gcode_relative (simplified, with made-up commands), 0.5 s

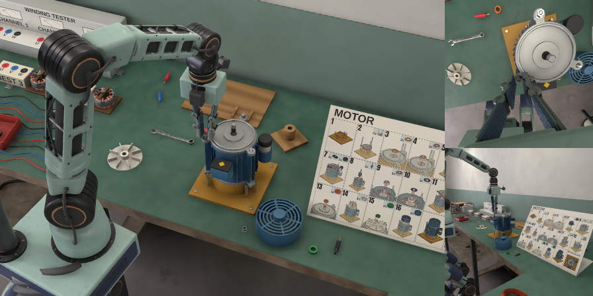R 400 -112 207, 0 1 -100, 17 -98 -1, 16. Camera -557 -752 1358, 58 36 -73, 51 -86 -2

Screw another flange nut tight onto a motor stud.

G91 G1 X0.0 Y0.0 Z-0.4 A-0.4 B-0.1 C63.3 S16.0
